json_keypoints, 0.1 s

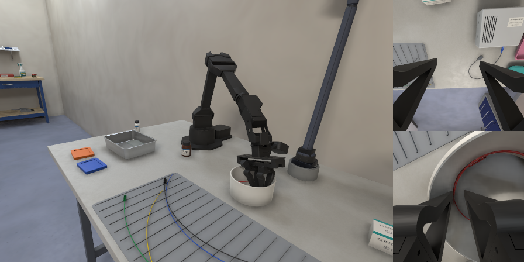R 268 -16 30, 15 29 -95, -19 -93 -31, 18. L 334 330 230, 5 5 -100, 5 100 6, 66. Camera 760 235 373, -65 -69 -30, -73 68 3
{"right": {"points": [249.4, -50.2, 143.9, 271.5, 2.0, 36.4, 264.2, -33.4, 24.5]}, "left": {"points": [327.5, 323.9, 349.8, 335.7, 373.2, 232.6, 331.6, 287.4, 227.8]}}

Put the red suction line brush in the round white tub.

{"right": {"points": [249.5, -49.8, 165.9, 271.6, 2.0, 58.2, 264.2, -33.3, 46.4]}, "left": {"points": [327.7, 323.5, 349.6, 335.8, 372.9, 232.4, 331.7, 287.2, 227.5]}}
